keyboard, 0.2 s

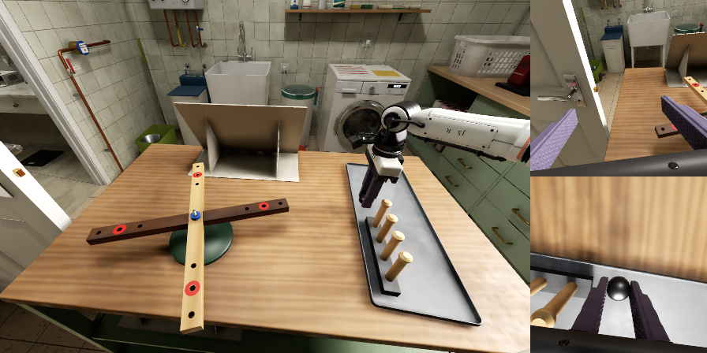R 301 450 448, 0 100 0, 15 0 99, 33. L -492 171 159, -11 42 90, 99 0 13, 128. Base. Camera 502, 0 63 78, 100 0 0

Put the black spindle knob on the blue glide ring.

R> a26 r26 s5 q6 x10
